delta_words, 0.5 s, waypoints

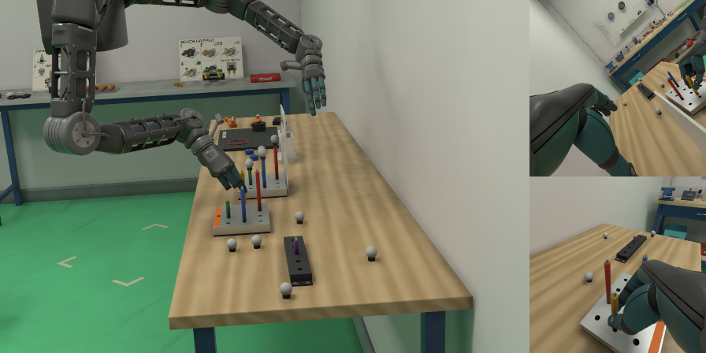R -89 506 1739, 50 85 15, 28 1 -96, 0, tips 15 36 124, 16 56 125, 7 45 62, -10 43 56. L 119 342 1937, 8 93 -35, 3 34 94, 96, tips 15 12 123, 21 -106 124, 4 -106 125, -13 -107 122. Camera 585, -2 27 96, 100 6 0

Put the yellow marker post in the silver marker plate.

R left 1 down 11 near 1 tipaway 2 tipleft 1 open 1t501511497i502490496m500499501r500500500 L right 0
